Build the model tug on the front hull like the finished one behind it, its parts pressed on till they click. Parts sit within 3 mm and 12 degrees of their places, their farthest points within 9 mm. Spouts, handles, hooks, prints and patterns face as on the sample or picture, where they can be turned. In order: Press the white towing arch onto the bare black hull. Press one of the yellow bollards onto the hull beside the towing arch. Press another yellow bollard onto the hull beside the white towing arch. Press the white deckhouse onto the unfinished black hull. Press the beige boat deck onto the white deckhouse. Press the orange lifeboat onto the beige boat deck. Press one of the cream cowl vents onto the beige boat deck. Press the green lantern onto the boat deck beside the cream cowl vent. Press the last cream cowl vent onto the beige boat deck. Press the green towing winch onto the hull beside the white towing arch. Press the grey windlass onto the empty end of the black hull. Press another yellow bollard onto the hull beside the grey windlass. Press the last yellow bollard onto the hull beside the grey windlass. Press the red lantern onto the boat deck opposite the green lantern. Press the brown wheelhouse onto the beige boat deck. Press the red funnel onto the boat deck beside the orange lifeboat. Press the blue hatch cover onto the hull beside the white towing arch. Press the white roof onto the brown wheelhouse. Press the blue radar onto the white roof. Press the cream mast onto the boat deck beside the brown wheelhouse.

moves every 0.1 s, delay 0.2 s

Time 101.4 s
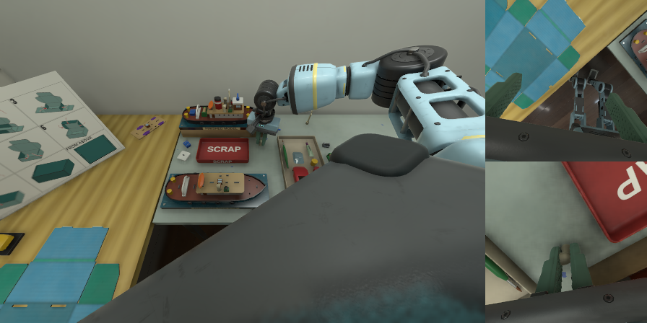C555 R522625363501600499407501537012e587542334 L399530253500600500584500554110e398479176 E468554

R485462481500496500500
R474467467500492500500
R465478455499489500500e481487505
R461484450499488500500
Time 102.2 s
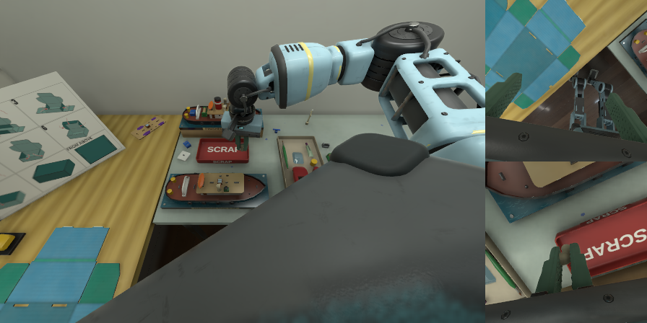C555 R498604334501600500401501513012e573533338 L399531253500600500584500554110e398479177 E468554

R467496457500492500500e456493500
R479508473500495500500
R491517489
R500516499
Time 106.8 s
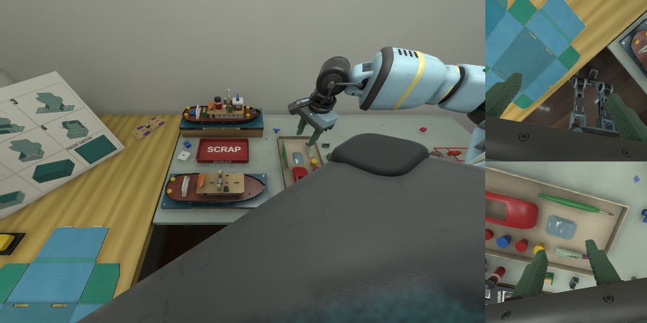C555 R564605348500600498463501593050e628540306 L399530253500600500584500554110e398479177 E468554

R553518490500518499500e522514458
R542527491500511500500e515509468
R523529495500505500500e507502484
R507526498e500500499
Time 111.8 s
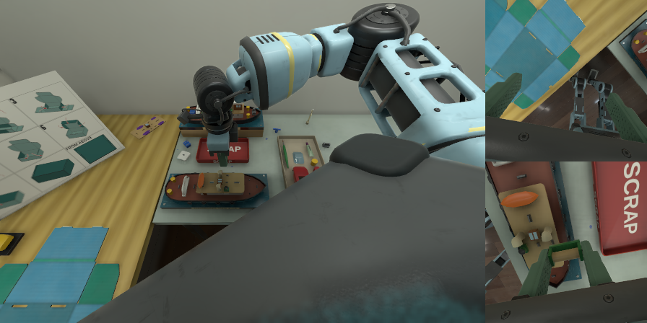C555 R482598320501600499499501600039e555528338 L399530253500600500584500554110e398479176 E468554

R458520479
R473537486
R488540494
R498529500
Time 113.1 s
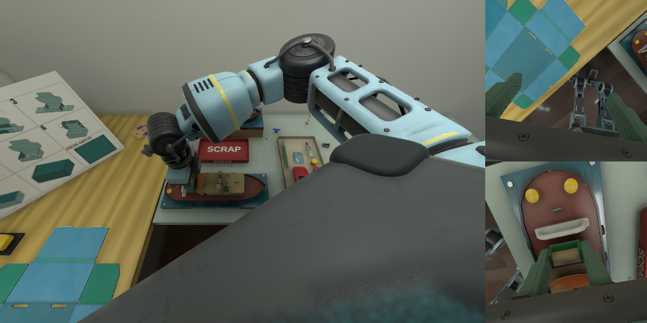C555 R463617310500600500500500600039e532538334 L399530253500600500584500554110e398479176 E468554

R500507500
R500507500
R500508500
R500510500
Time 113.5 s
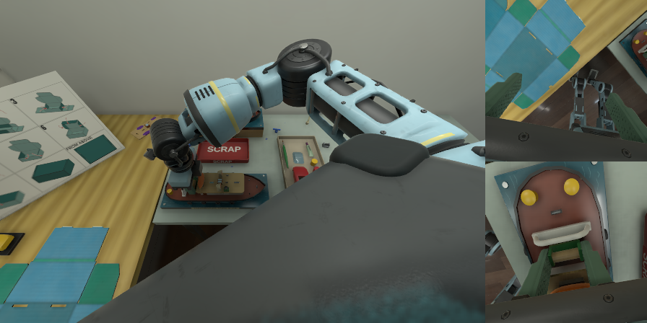C555 R462618310500600500500500600039e532540334 L399530253500600500584500554110e398479177 E468554

R500511500
hold
hold
R500513500
R500515501
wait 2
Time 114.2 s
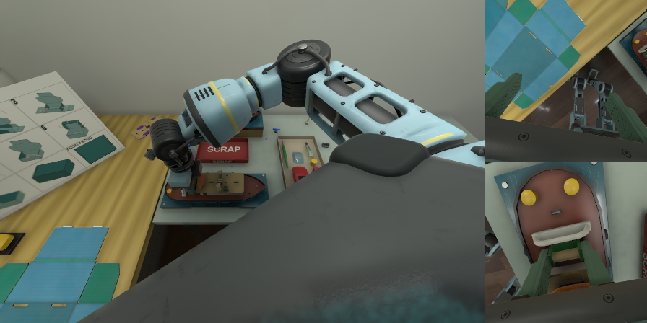C555 R462619311500600500500500600039e532540334 L399530253500600500584500554110e397479177 E468554

hold
R501518500
R501520500
hold
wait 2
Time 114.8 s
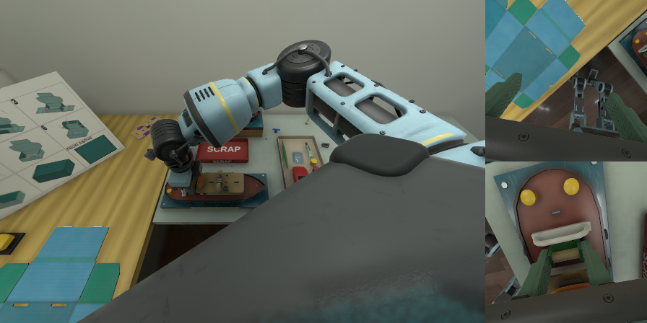C555 R462619311500600500500500600039e532540334 L399530253500600500584500554110e397479177 E468554

R501510500e498500499
R501501500
R501499500
R500499500501499500510
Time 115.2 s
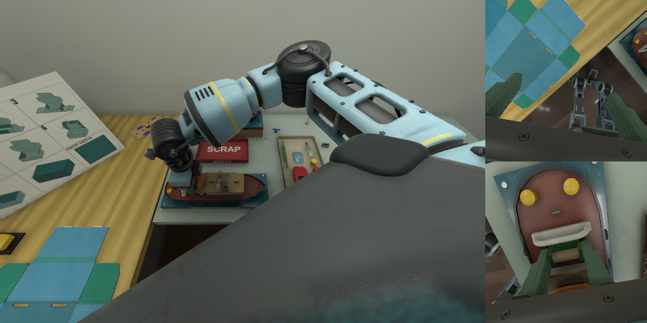C555 R463619310500600500500500600039e532539334 L399530253500600500584500554110e398479177 E468554

R500499500501499500508
hold
hold
R500499500
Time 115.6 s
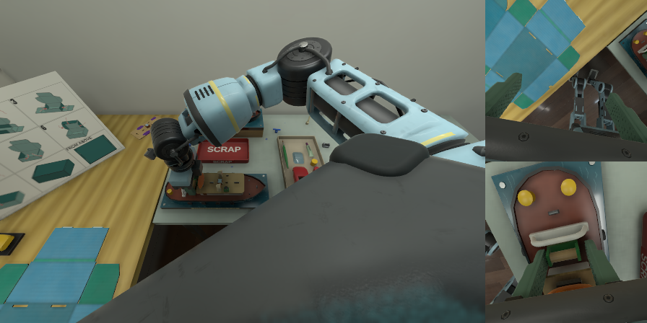C555 R463619310500600500499500600047e532539333 L399530253500600500584500554110e398479176 E468554

R501491501
R501479501
R505463503
R512454507500498500495
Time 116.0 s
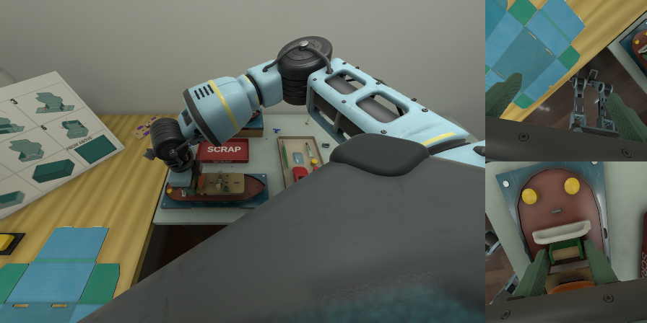C555 R463616310500600500499500600047e533537334 L399530253500600500584500554110e398479176 E468554

R530465516500492500500
R547483525500486500494
R555495530499482499500e561496509
R556501531499479499500e560499504
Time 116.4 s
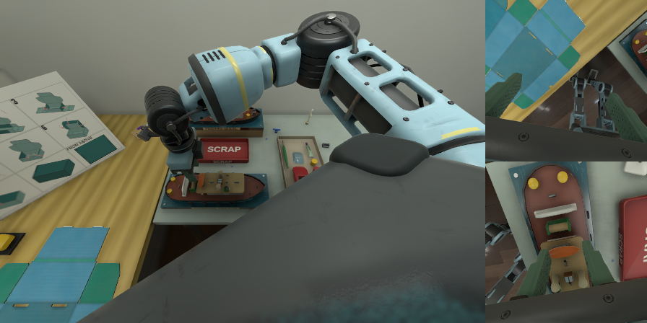C555 R472600316500600501491499600036e548529337 L399530253500600500584500554110e398479177 E468554

R556505530500478499500e562504500
R556505530500478500500e562506495
R556505531500478499500e559505490
R557504531500478499500
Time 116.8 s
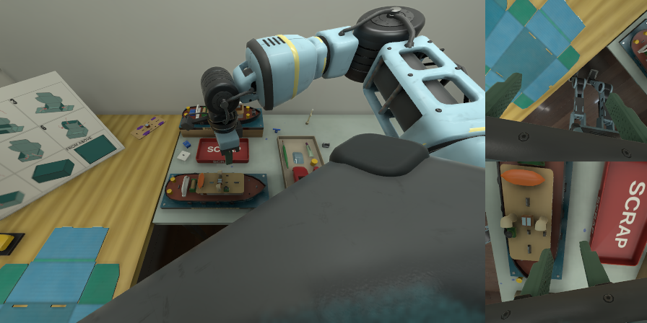C555 R497600328500600500461500592036e575530337 L399530253500600500584500554110e398479176 E468554

R557505529500477499500
R558507526500477499500
R559504524500477500500
R559504521500478500500
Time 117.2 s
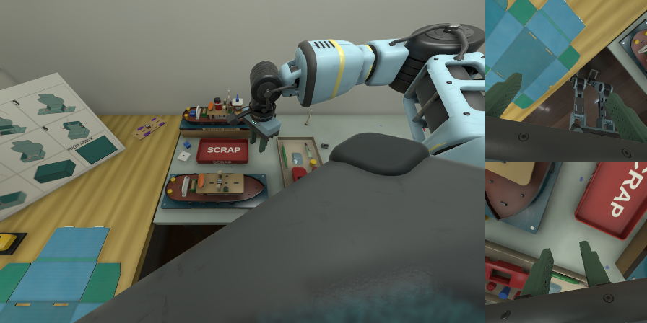C555 R525604343500600499430501571036e599535329 L399531254500600500584500554110e398479177 E468554

R561504520500478499500
R562504518500477499500
R562504516501477499500
R562504515501478500500
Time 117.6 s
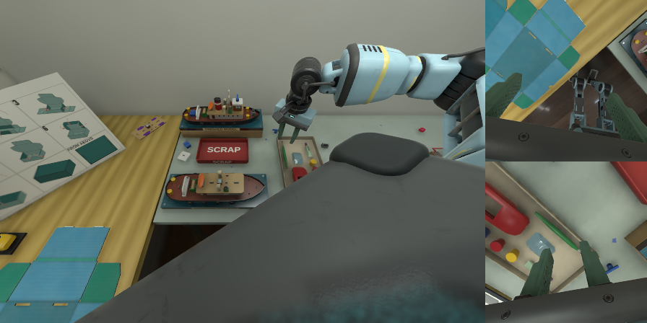C555 R547605351500600498412501548036e618538316 L399531254500600500584500554110e397479177 E468554

R563504514500479500500e527510468
R561507513500481499500e520510471
R551519511500486499500e513508479
R538530508500491500500e507504488
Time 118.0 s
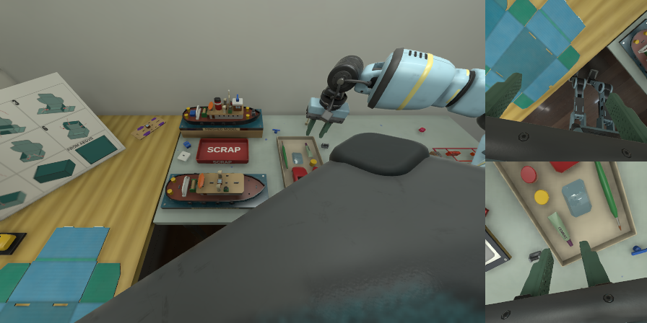C555 R575606356500600498402500518036e630541302 L399530253500600500584500554110e398479177 E468554

R521532504e501502497
R507527502e498501502
R499515500
R499505500
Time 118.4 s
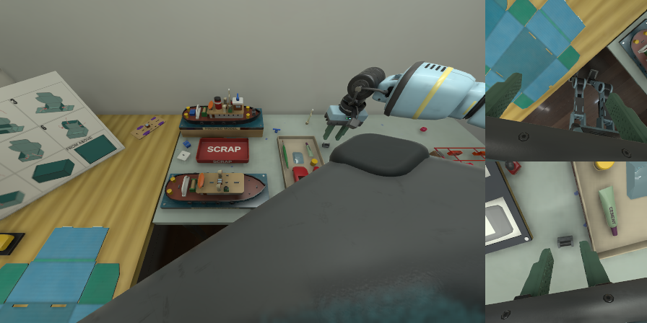C555 R589619359500600498400500507036e632543299 L399530253500600500584500554110e398479176 E468554

hold
hold
R500506502500505499500
R501513505500509499500
